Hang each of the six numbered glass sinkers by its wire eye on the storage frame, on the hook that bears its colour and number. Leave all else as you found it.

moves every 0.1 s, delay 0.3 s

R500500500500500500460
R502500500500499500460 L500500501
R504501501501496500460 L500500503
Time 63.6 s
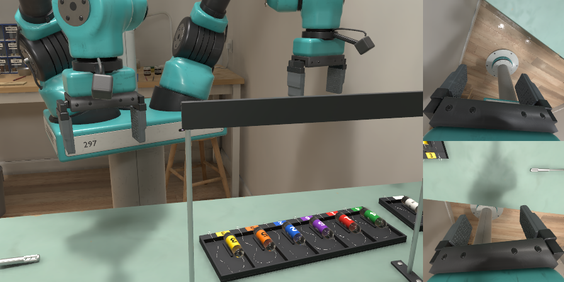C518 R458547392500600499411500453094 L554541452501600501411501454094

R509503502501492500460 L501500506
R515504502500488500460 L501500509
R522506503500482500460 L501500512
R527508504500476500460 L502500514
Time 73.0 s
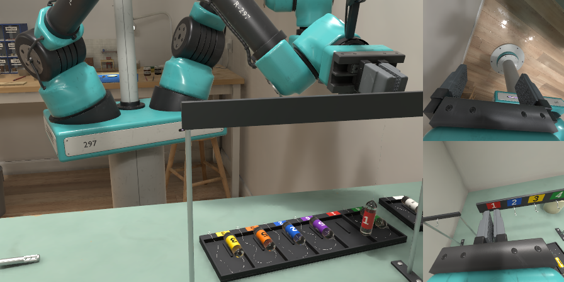C518 R554522367515519403401500485006 L557541479501600501411501454094

R500502492
R500502491500499500500
R500502492500499500500
R500502492
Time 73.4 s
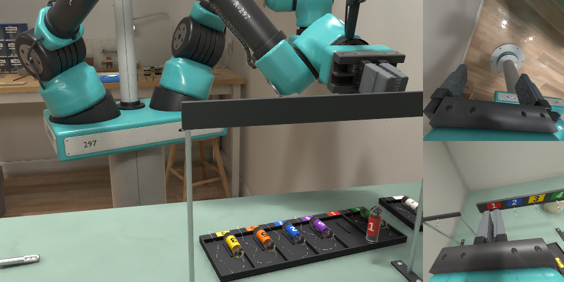C518 R554522366515519403401500484006 L557541479501600501411501454094

R501502494
R502502495
R501501495
R501500496
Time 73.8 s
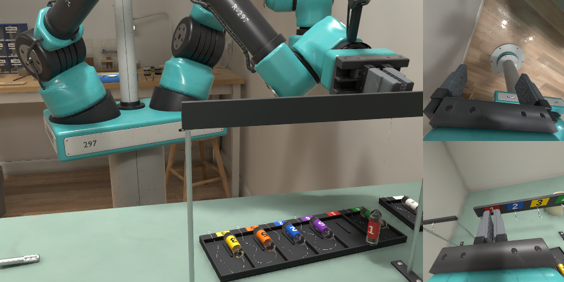C518 R554523363516519403401500483006 L557541479501600501411501454094

R500501497
R500502498
R500502498
R500502499
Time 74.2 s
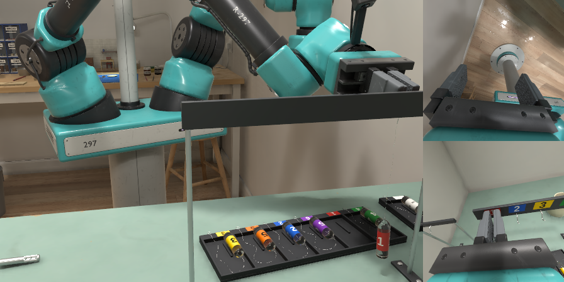C518 R555524360517519403401500483006 L557541478501600501411501454094

hold
R500500500
hold
hold
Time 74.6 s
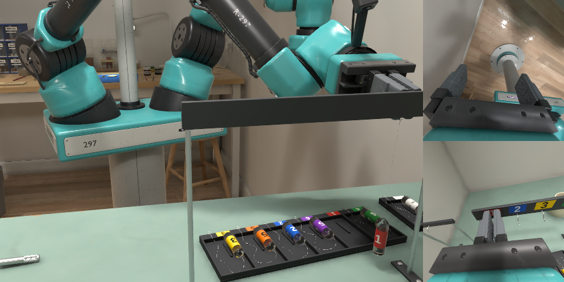C518 R555525360517519403401500483006 L557541479501600501411501454094

hold
hold
hold
hold
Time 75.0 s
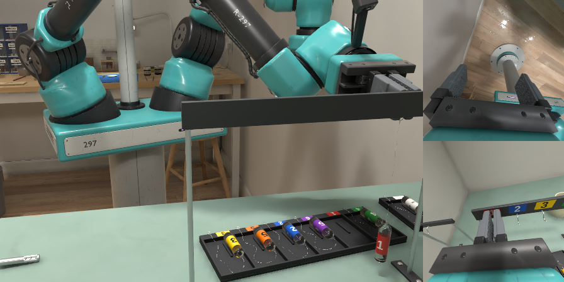C518 R555525360517519403401500483006 L557541479501600501411501454094

hold
R500500500500500500510
R500500500500500500507
hold
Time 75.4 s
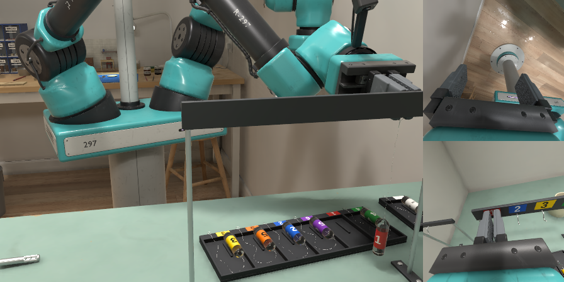C518 R555525360517519403401500483006 L557541479501600501411501454094

hold
R500500501
R499499504
R498499509500500501500
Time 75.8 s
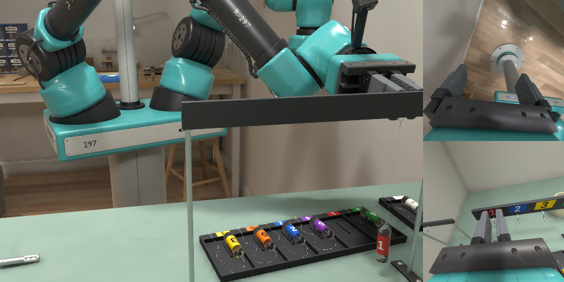C518 R555525360517519403401500483013 L557541479501600501411501454094

R497499512500500503500
R497501513499499507500
R496505513499497512500
R495509511501496517500
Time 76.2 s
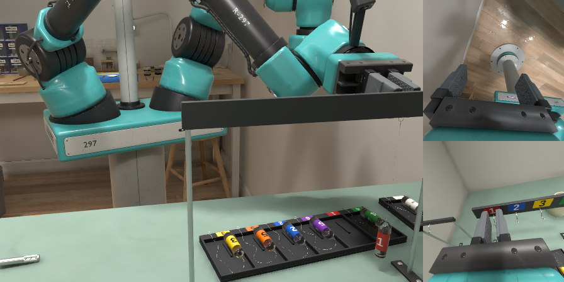C518 R555525362516519403401500483013 L557541479501600501411501454094

R494513508503494523500
R494516508504492528500
R493519508506489532500
R492521509509486533500
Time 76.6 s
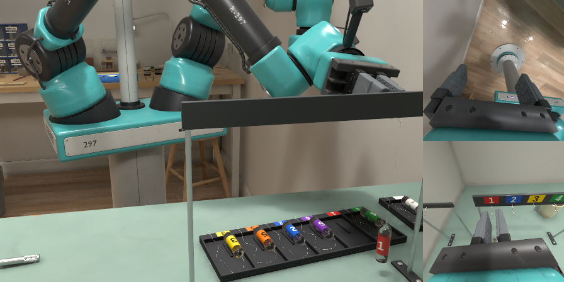C518 R553527368517523404405478478013 L557541479501600501411501454094

R491522510511484533500
R491522511511483533500
R490522511511480532500
R489522512512478531500
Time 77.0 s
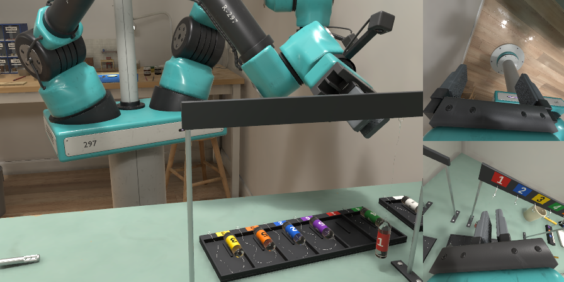C518 R550535371518539410426445462013 L557541479501600501411501454094

R488523513512477530500
R488522513512475528500
R487520512511474525500
R488518512511474523500
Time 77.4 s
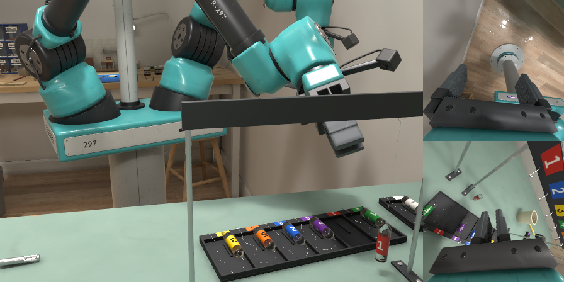C518 R545546377517565426482428433013 L557541479501600501411501454094

R488517512511474521500
R488516512511474519500
R487516511510475517500
R488515511510475514500
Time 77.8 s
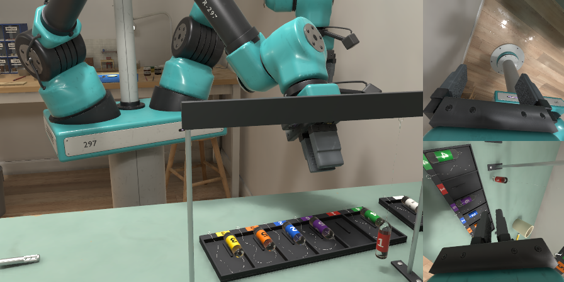C518 R540554381515580442529441425013 L557541478501600501411501454094

R487514510510475513500
R487513510510475512500
R487512510511474511500
R487512509511474510500
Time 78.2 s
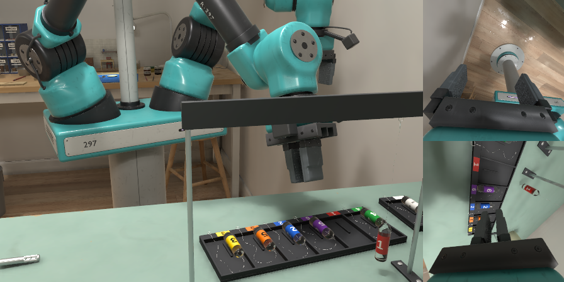C518 R534562387511593464572468439013 L557541479501600501411501454094

R486513509510472509500
R485513509510471508500
R485513508509470507500
R485513508508470505500
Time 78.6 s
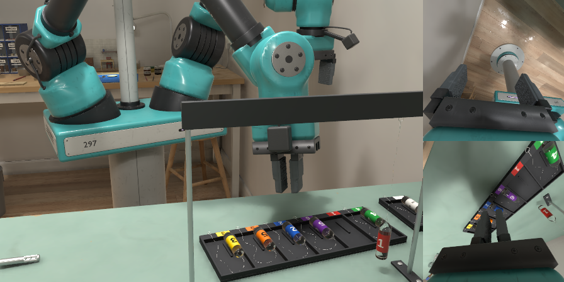C518 R529567390507598481593487465013 L557541479501600501411501454094

R487512507506475503500
R489509505504481502500
R493506503502487501500
R496504501501493500500
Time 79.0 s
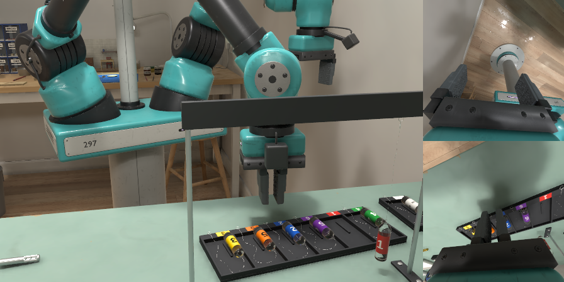C518 R522573394502600496600499507013 L557541479501600501411501454094

R498502500500497500500
R499501500500498500500
hold
hold
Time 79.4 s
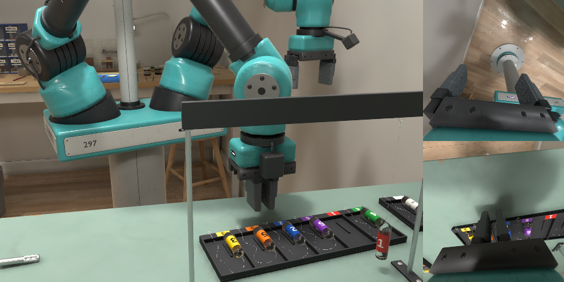C518 R519576396500600500596500528013 L557541479501600501411501454094

hold
hold
hold
hold
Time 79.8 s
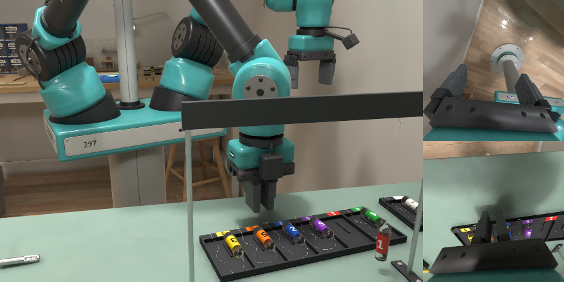C518 R519576396500600500595500530013 L557541478501600501411501454094

hold
hold
R500506498499500501500
R499512495
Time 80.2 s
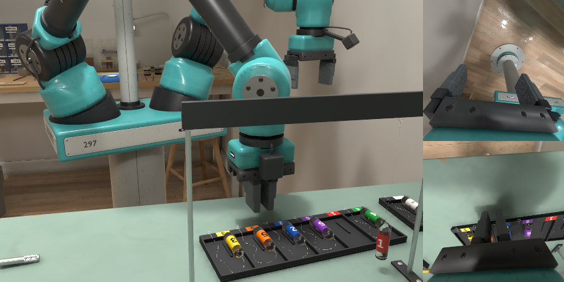C518 R519576396500600500595500530013 L557541479501600501411501454094

R500511494499500500500
R501507494
R501504496
R501501497
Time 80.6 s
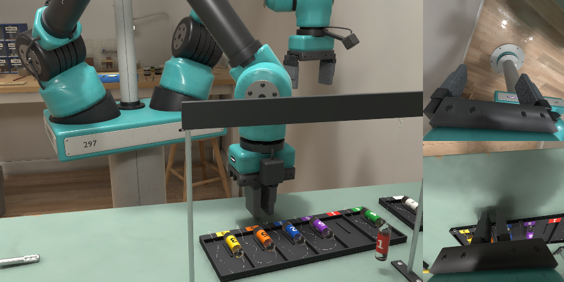C518 R518579395499600499595501530013 L557541479501600501411501454094

R501500498
hold
hold
R500500500500500500494
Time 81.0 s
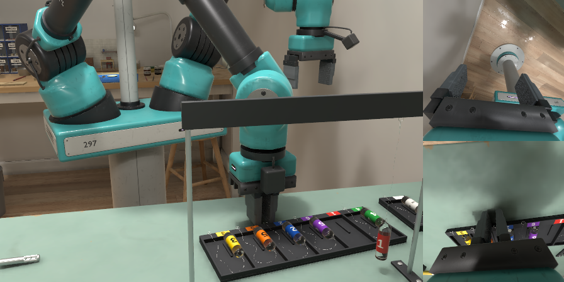C518 R519581393500600499595501530013 L557541479501600501411501454094

hold
hold
hold
hold
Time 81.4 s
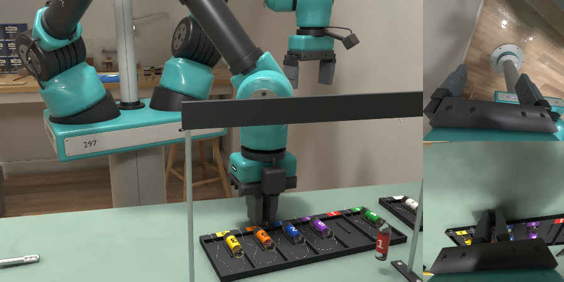C518 R519581393500600499595501530007 L557541479501600501411501454094

hold
R500495500
R500489500501500500500
R501482500501502500500
R502477499501505500500
R504471499500510500500
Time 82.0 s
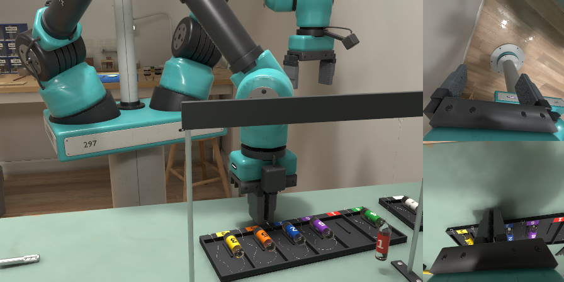C518 R519578393500600499595500530006 L557541479501600501411501454094

R505466498500514500500
R508465498499520500500
R510467497498525500500
R514470498496528498500
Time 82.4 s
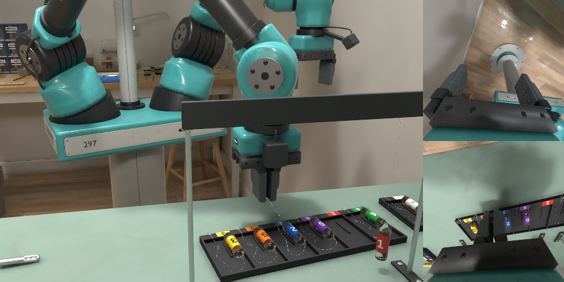C518 R520568392500600500598500519006 L557541479501600501411501454094

R516472498493531496500
R517475498491533494500
R517478497489532493500
R515482497489530492500
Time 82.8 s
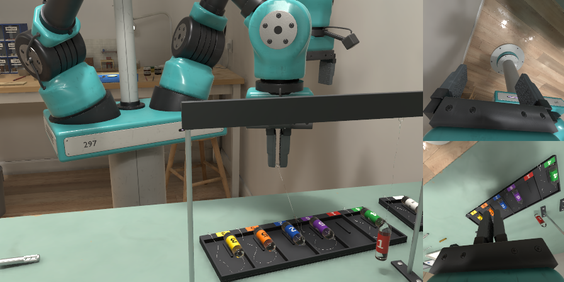C518 R526552391502600493596496474006 L557541479501600501411501454094

R514484497488529490500
R510486496489528489500
R507487495489526488500
R506488494489526486500
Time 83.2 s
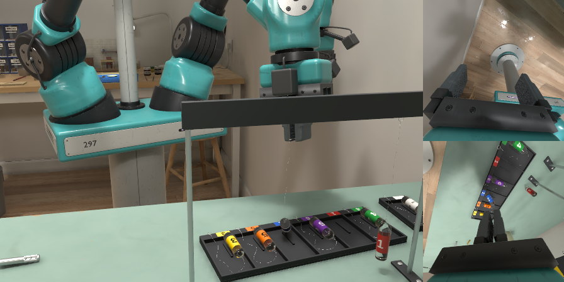C518 R532544390506597476577480439006 L557541478501600501411501454094

R504488495490525485500
R503487494490525484500
R503486492490525483500
R502485491490525481500
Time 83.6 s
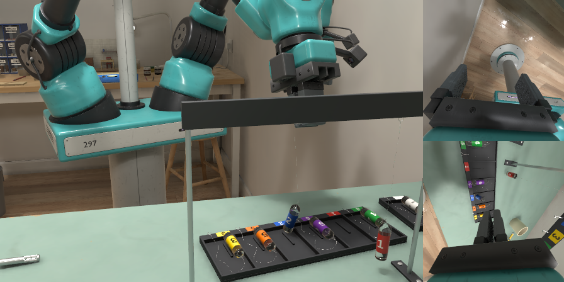C518 R536539388511589457541456420006 L557541478501600501411501454094

R502484489490525479500
R504484487489525476500
R505485484489524474500
R506485482490522473500
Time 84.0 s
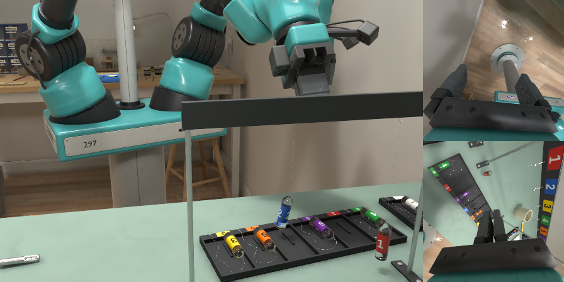C518 R537532384514578438496438421006 L557541479501600501411501454094

R507488480490521472500
R508492479489520471500
R508494478489518471500
R507494479490516470500
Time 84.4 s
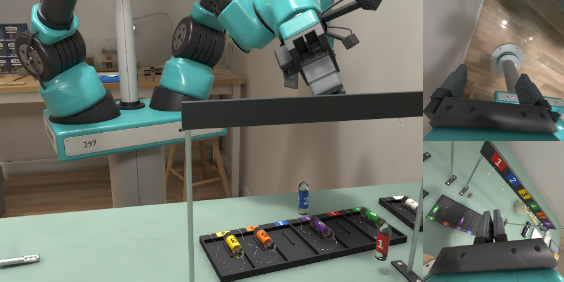C518 R539525377517560422446439442006 L557541479501600501411501454094

R505496482490514470500
R504497485490512472500
R503497488492509476500
R502499491494506480500
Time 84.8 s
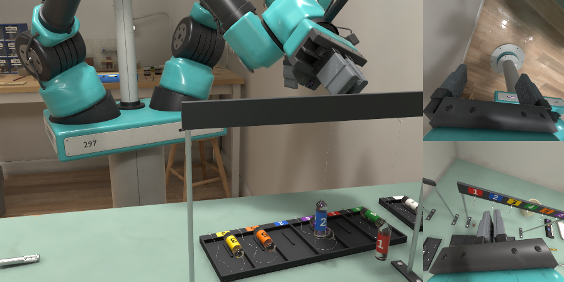C518 R542522368517538409412465469006 L557541479501600501411501454094

R501499494495503486500
R501500496497502492500
R500500498499501496500
hold
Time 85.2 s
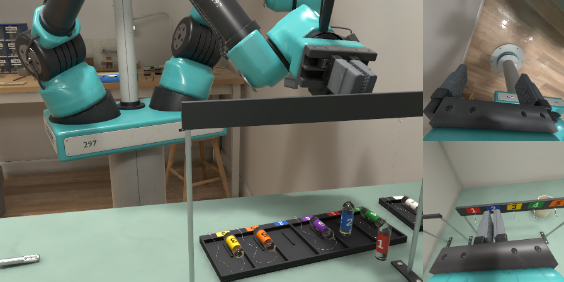C518 R543521363516521404402496483006 L557541478501600501411501454094

R500500500499500500500
hold
R500500500500500500500
hold
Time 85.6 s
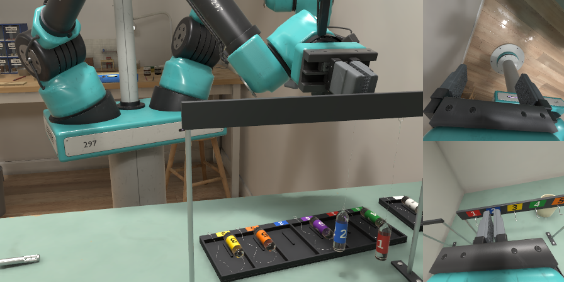C518 R543521362516519403401500484006 L557541479501600501411501454094

hold
hold
hold
hold
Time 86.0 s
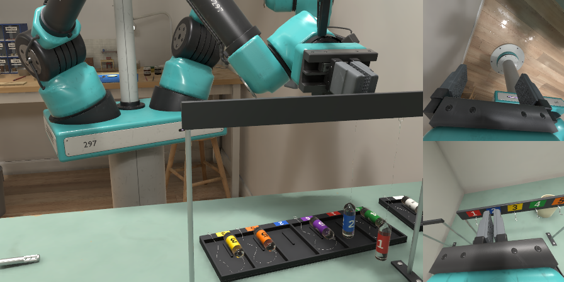C518 R543521362516519403401500484006 L557541479501600501411501454094

R500504498
R500507496500500499500
R501507494
R501504494
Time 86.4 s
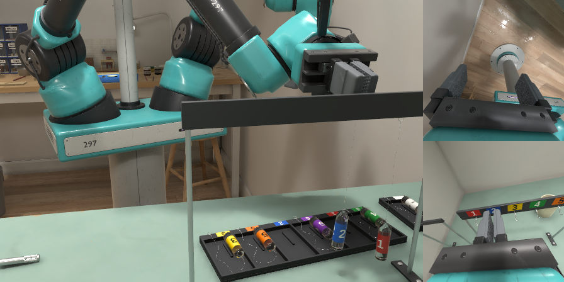C518 R543521362516519403401500484006 L557541479501600501411501454094

R501502494
R501500495
R501501497
R501502498
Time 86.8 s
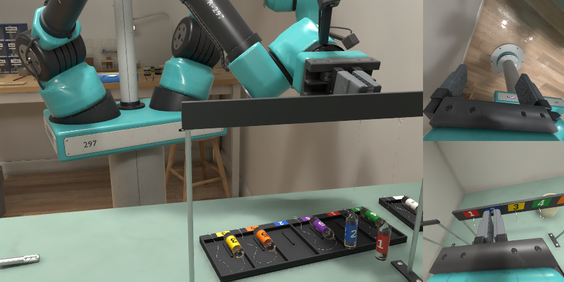C518 R544524360516519403401500484006 L557541479501600501411501454094

R500502498
R500502498
hold
hold
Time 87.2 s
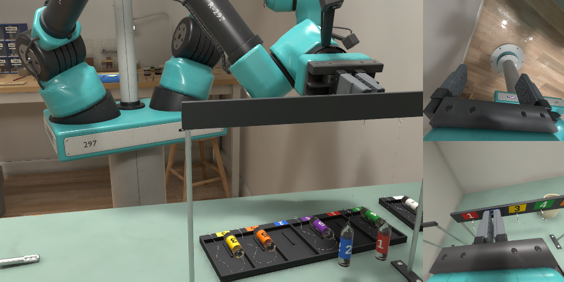C518 R544524358516519403401500484006 L557541478501600501411501454094

hold
hold
hold
hold
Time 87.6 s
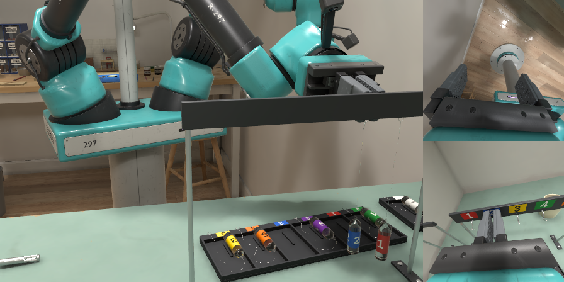C518 R544525358516519403401500484006 L557541479501600501411501454094

hold
hold
R500500500500500500507
hold
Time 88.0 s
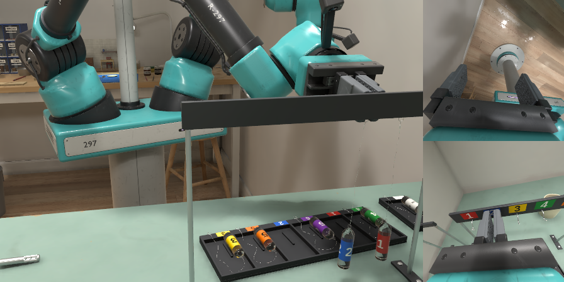C518 R544525358516519403401500484006 L557541479501600501411501454094

hold
R500499502
R499499506
R498499510500500502500
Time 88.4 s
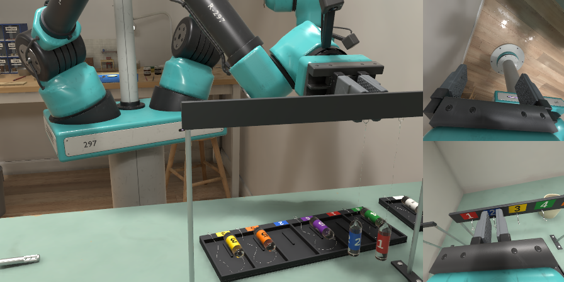C518 R544525358516519403401500484013 L557541479501600501411501454094

R496500513499499505500
R495502513499498509500
R493507510500497514500
R492511508502495520500
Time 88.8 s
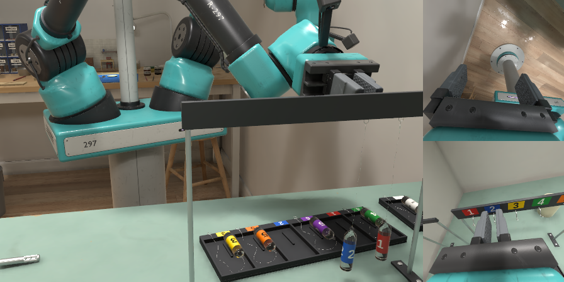C518 R543524362516519403402497483013 L557541479501600501411501454094

R490515506503493525500
R489517506505490529500
R488520506508488533500
R487521508509486534500
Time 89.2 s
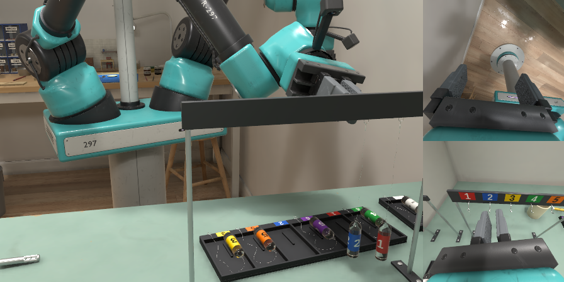C518 R540529366517525405408469475013 L557541479501600501411501454094

R487522508511484533500
R486522508512482532500
R485522509511480531500
R484522510511477530500
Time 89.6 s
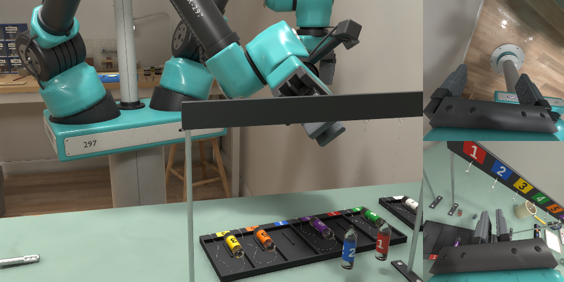C518 R535537369518544412436437456013 L557541479501600501411501454094

R484522511512476529500
R483522511512475527500
R483520510512474525500
R483518510511474522500
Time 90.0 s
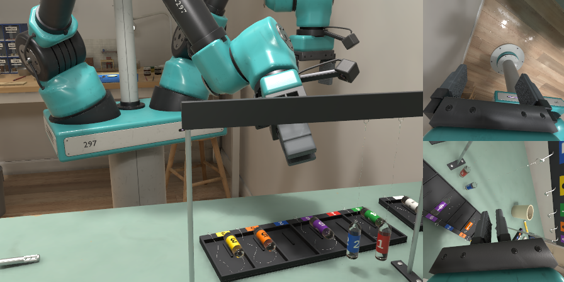C518 R527548373516569430494429429013 L557541478501600501411501454094

R484517510510475519500
R484516509510475518500
R485514509510475516500
R485513508510476513500
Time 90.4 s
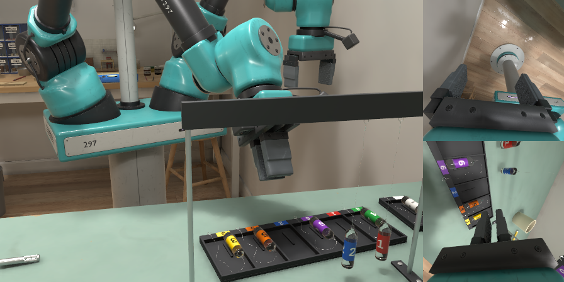C518 R520557378514585449544448427013 L557541479501600501411501454094

R484513508510477512500
R485512508509476511500
R485511507509476510500
R484512506510475510500
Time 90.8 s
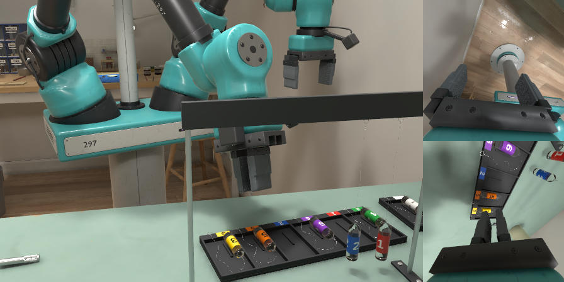C518 R514562381511593465574469440013 L557541478501600501411501454094

R483513507510474509500
R483513507510473508500
R482512507509472507500
R482512506508471505500
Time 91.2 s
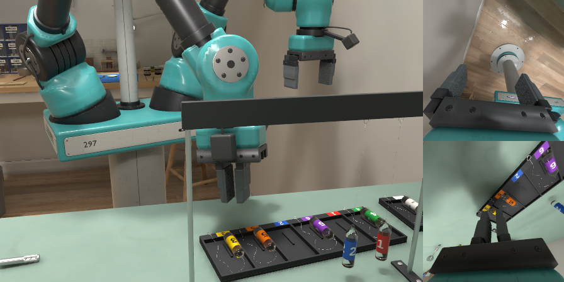C518 R506568385505599484596491474013 L557541479501600501411501454094

R483511505506474503500
R486510504504479502500
R491507502502486501500
R495504501501492501500
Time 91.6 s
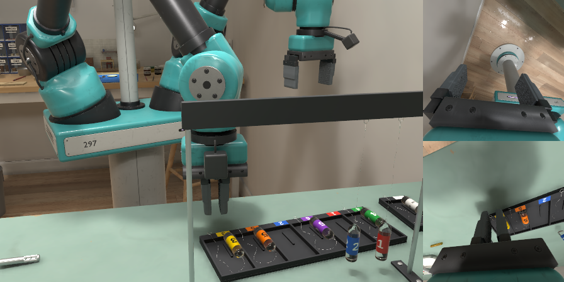C518 R498574387501600498599499515013 L557541478501600501411501454094

R498502501500496501500
R499501500500498500500
hold
hold
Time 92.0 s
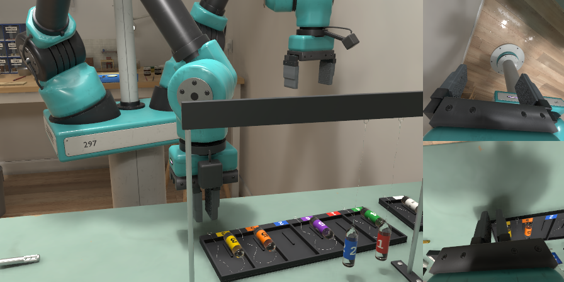C518 R495576388500600500596500529013 L557541479501600501411501454094

R500500500
hold
hold
hold
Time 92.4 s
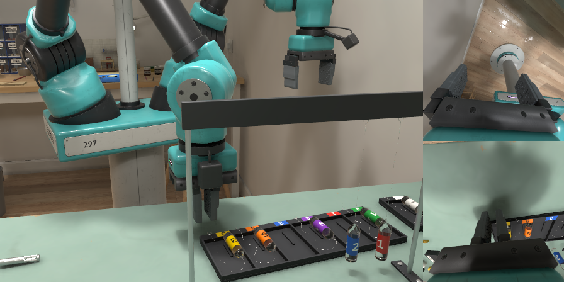C518 R495576388500600500595500530013 L557541479501600501411501454094

hold
hold
R501506499499500500500
R502512497
